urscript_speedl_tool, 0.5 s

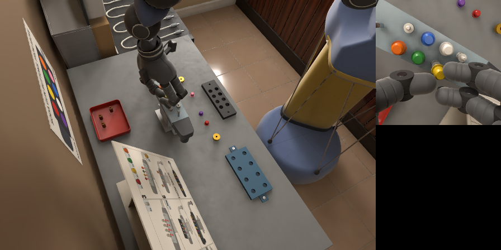R -35 608 443, 15 99 -3, 78 -14 -61, 2, tips 0 -14 158, 15 14 161, -15 8 158. Base. Camera 769, 5 86 50, 100 -6 0

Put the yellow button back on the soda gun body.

speedl(in_tool([-0.001, -0.002, 0.009, -0.03, 0.01, 0.00]), a=5)
rq_move(255)
set_thumb([0.000, 0.000, 0.000])
set_index([0.000, 0.000, 0.000])
set_middle([0.000, 0.000, 0.000])
set_base([0.000, 0.000, 0.000])
